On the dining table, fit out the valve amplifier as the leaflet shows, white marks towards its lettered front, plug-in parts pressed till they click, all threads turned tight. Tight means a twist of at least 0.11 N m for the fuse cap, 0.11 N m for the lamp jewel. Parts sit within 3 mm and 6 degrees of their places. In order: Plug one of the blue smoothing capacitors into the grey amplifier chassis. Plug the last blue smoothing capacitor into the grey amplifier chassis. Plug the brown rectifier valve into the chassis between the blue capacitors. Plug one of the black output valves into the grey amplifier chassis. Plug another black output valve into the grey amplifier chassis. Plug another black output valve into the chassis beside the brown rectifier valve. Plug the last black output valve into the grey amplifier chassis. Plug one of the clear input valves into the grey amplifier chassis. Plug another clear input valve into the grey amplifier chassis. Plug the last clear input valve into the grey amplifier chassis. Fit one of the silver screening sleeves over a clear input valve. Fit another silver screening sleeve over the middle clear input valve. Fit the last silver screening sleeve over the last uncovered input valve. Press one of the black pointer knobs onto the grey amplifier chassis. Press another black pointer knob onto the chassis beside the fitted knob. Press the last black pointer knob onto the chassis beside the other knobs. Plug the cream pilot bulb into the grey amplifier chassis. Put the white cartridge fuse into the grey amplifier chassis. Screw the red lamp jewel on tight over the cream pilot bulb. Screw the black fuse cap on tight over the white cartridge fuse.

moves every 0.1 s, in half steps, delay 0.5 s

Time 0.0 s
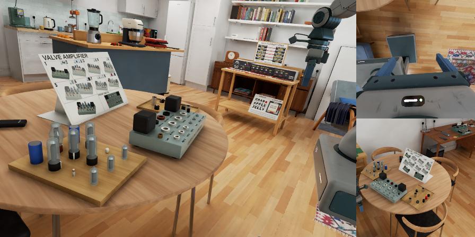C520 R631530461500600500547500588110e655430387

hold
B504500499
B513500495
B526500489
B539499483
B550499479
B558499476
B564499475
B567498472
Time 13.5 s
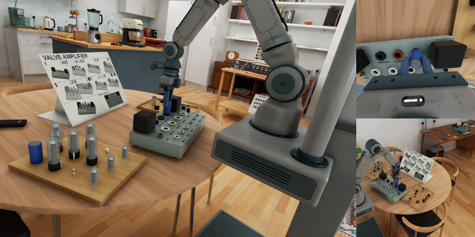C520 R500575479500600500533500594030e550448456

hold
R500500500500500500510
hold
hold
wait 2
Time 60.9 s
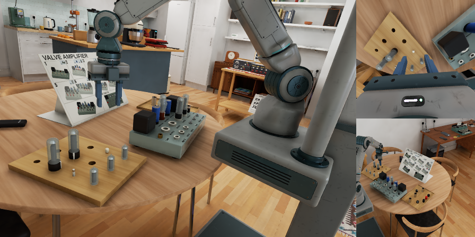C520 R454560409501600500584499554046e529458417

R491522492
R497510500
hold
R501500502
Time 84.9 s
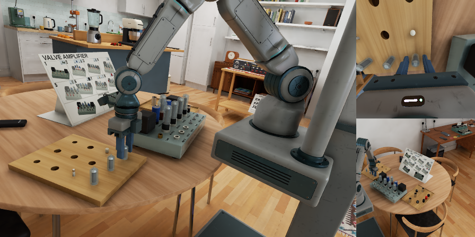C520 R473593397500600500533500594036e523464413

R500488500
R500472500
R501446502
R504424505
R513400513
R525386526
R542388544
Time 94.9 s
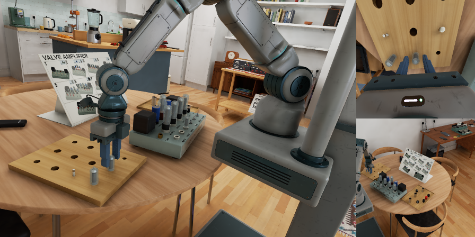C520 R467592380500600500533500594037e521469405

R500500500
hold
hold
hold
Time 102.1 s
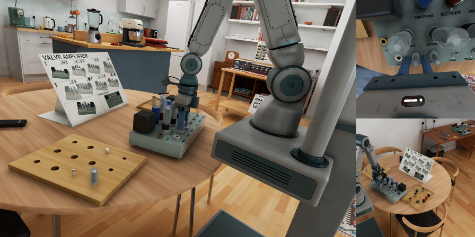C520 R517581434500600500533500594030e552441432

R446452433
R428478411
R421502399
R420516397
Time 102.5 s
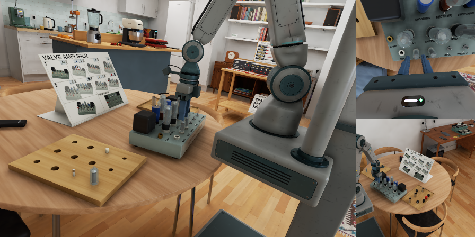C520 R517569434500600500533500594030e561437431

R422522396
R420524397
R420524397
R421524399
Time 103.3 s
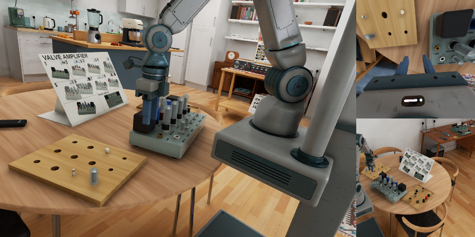C520 R488565397500600500533499594037e549443419

R451540437
R466540456
R480534478
R491524489
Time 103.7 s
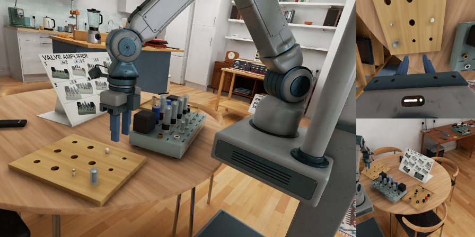C520 R470571374500600500534499594037e531458405

R498512497
R500504500
hold
hold
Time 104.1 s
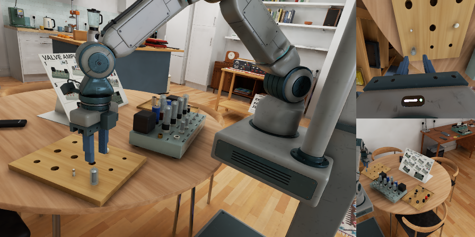C520 R463579364500600500533500594037e525467399

hold
R501512502
R501526502
R500544500
R500552500
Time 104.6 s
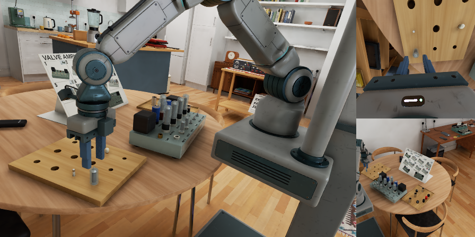C520 R462581364500600500534500594037e523469398

R500548500500498500500
R500532500
R500514500
hold
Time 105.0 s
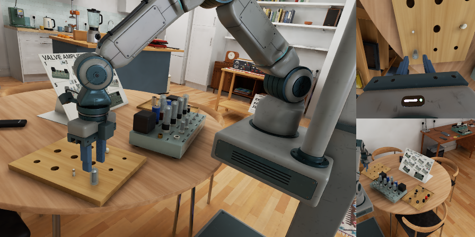C520 R462585364500600500534500594037e522470398

hold
R500500500500500500463
hold
hold
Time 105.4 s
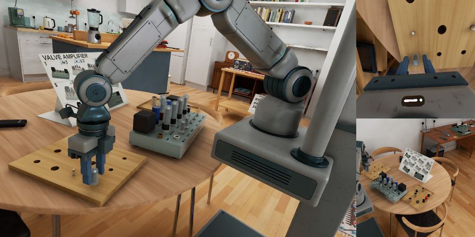C520 R462593364500600500533500595037e519476396

hold
hold
hold
R500488500
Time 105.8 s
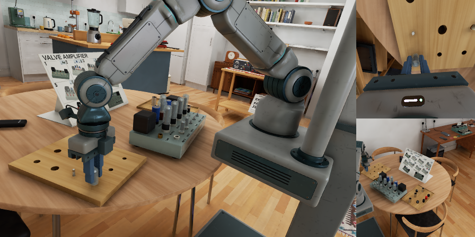C520 R462593364500600500533500594019e519476396

R501472502
R509452511
R521440524
R544440550
R566448575
R581460594
R587468599
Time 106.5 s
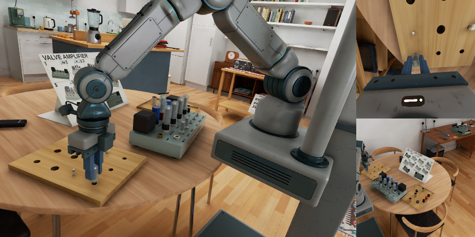C520 R462588364500600500533500595019e521472397

R590474602
R590476602
R591478604
R590480602
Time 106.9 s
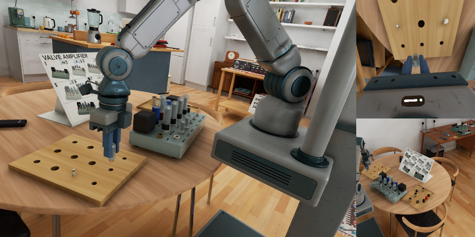C520 R472578375499600500533500595019e528461403

R586486598
R577494589
R564508572
R549518556
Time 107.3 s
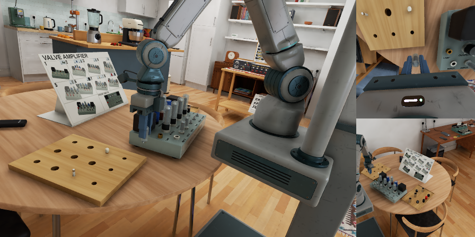C520 R490573396499600500533501595019e541448415

R529522533
R512520516
R504514505
hold
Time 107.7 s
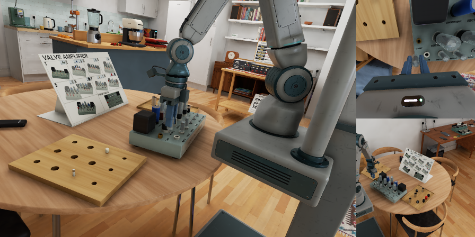C520 R507571416499600500533500595019e554439424

hold
hold
hold
hold
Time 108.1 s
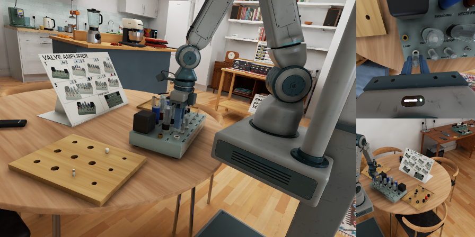C520 R513575422500600500533500595019e555439427

hold
R500502500
R500506500
R500510500
R500512500
R500512500
R500510500
R500508500
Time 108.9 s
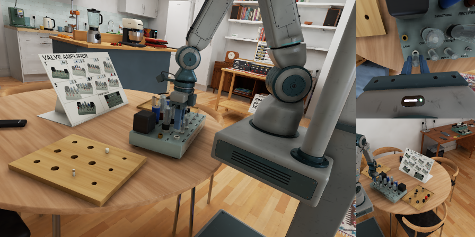C520 R513576422500600500533500595019e554440427

R500508500
R500510500
R498512501500502500500
R498514501
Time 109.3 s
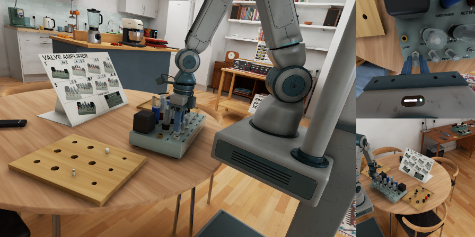C520 R513578422500600500533500595019e552441427

R498516501
R498518501
R498518501
hold
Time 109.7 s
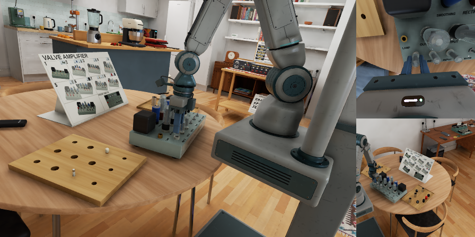C520 R513579422500600500533500595019e550442427

hold
R500504500
R500498500
R500496500
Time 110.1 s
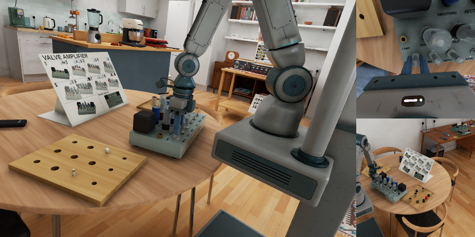C520 R513581422500600500533500594019e549442427

hold
hold
R500500500
hold
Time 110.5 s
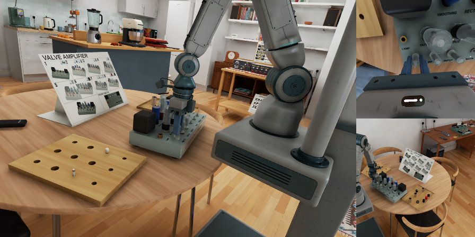C520 R513581422500600500533500594019e549442427

hold
hold
R500500500500500500511
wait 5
R500488500
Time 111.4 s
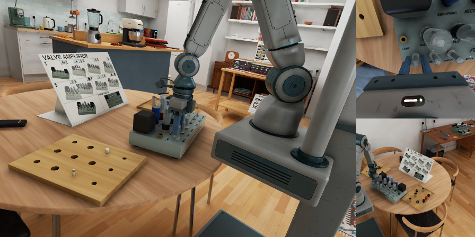C520 R513581422500600500533500594030e549442427

R500472500
R500450500
R501432504
R502418522
R505414542500500500514
R509428574
R513448601
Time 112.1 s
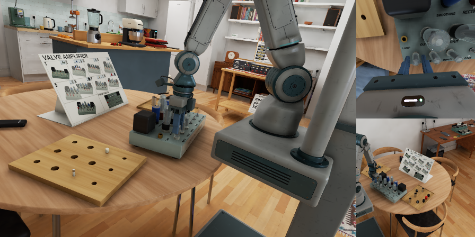C520 R513578422500600500533500594030e552441427

R515470620499500498500
R516486625
R517496626
R516500627
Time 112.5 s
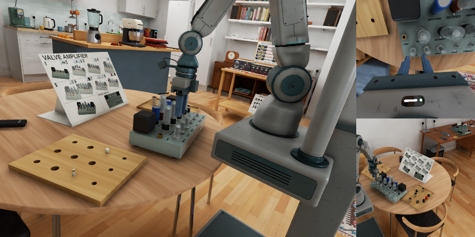C520 R513562426499600500533500594044e567434428

R516502627
R516502627
R517502626
R517502626
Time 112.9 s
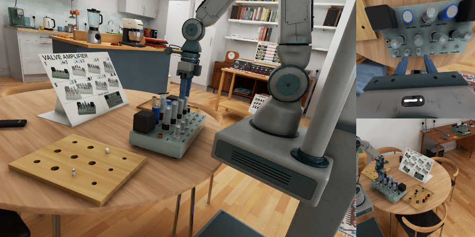C520 R516555449500600499533501594044e575433432

R516502627
R516502627
R516510625
R518524620
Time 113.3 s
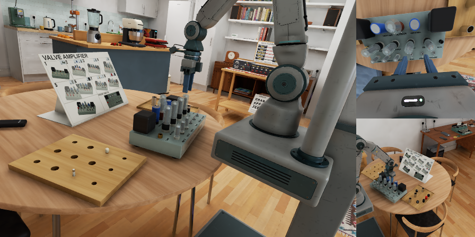C520 R519555475500600499533501594044e572435440

R515550610
R513574594
R509590567
R505594542
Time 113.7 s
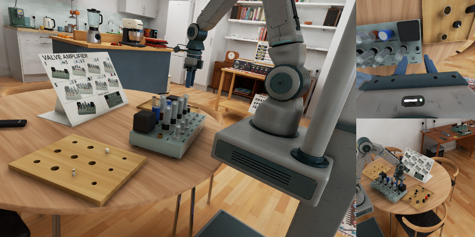C520 R523555501500600499533501594044e567439452

R500582520
R499566508
R500544503
R500528500
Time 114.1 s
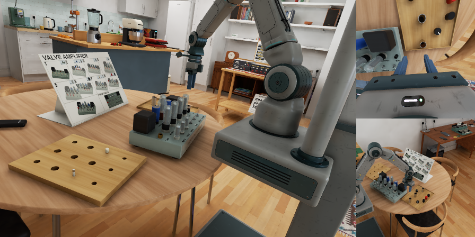C520 R526564524500600499533501594044e562448469

R500514500
hold
hold
hold
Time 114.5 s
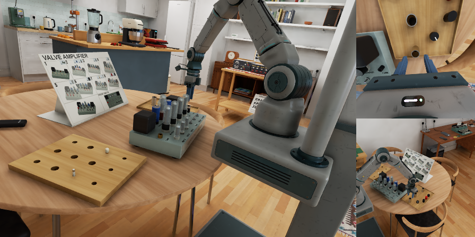C520 R527582530500600499533501594044e557459480

hold
R499508498
R500518497
R500532497
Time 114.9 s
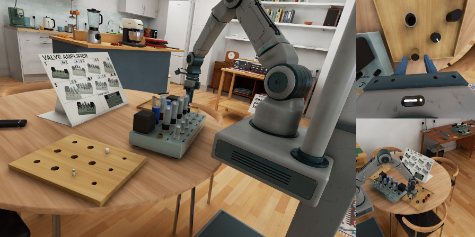C520 R527585530500600500533500594044e556460481

R500540497
R499536498
R500524500
hold
hold
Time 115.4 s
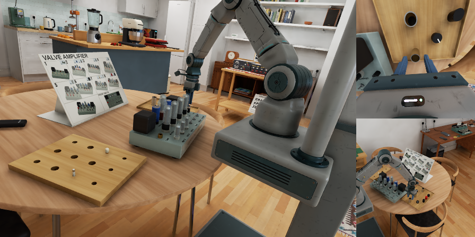C520 R527588530500600500533500594044e556461482

R500500500
R500500500500500500460
R500500500500500500460
R500500500500500500470
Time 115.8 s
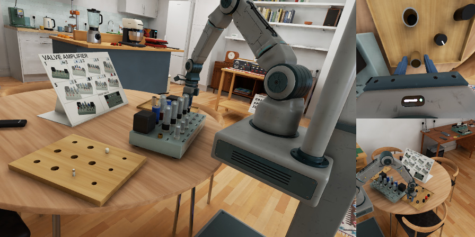C520 R527594530500600500533500594044e554465485

hold
hold
hold
hold
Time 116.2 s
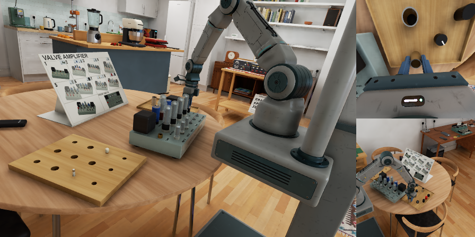C520 R527594530500600500533500594027e554465485

hold
R500488500
R500474500
R500452500
R500430497
R498404491
R498386481
R495382464
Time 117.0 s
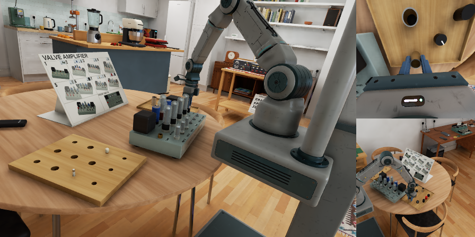C520 R527593530500600500533500594026e554465485

R493388445
R490406422
R487424401
R484450385
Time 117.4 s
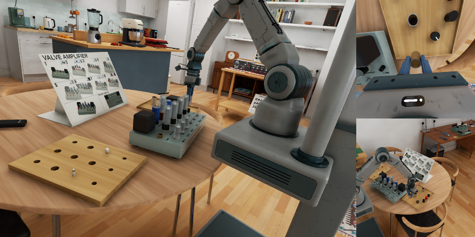C520 R527577529500600500533500594026e558457478

R484468375
R484482373
R484486373
R482488372
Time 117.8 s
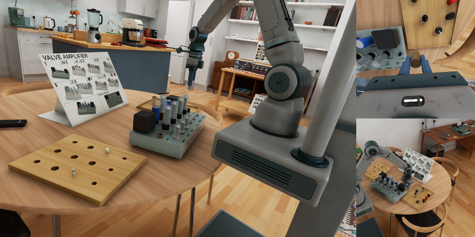C520 R525553513500600500533500594026e567441458

R482488372
R483488371
R484486373
R484488373
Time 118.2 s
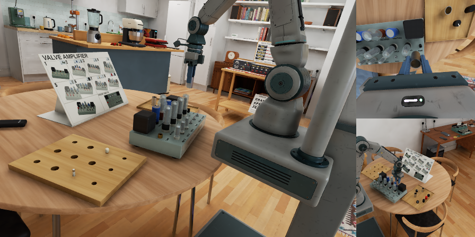C520 R522549490500600500533500594026e572436446

R484490373
R483502374
R483514377
R486538394
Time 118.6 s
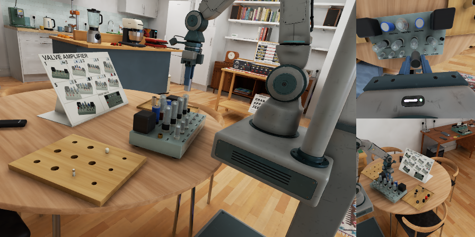C520 R518546461500600500533500594026e580432432

R489558417
R492568448
R495562471
R499546488
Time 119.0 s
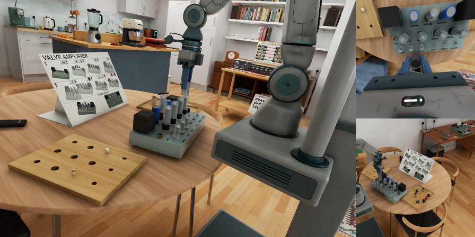C520 R515545438500600500533500594026e582431427

R500528497
R500512500
hold
hold
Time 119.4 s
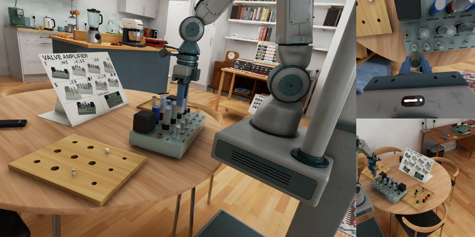C520 R513557423500600500533500594026e573433427

hold
hold
hold
hold
